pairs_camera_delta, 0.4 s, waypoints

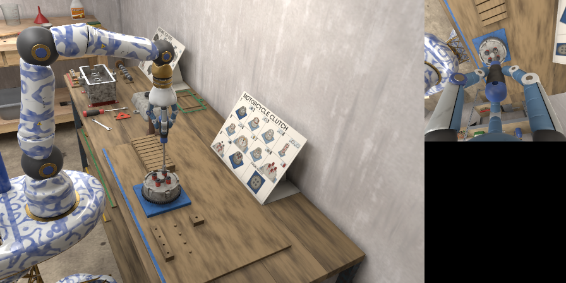R -163 -52 1157, -6 83 55, 94 24 -25, 28, tips 0 -22 149, 21 10 150, -18 11 150. Base. Camera 919, 7 -83 -56

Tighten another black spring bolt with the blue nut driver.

position x=+0 y=+2 z=+1 rotation rx=-3.2 ry=+44.1 rz=+29.1 grip=-15 thumb thumb_x=+0 thumb_y=+2 thumb_z=+0 index index_x=-6 index_y=-1 index_z=-1 middle middle_x=+6 middle_y=-3 middle_z=-2 | base forward=+0 left=+0 turn_left=+0.0
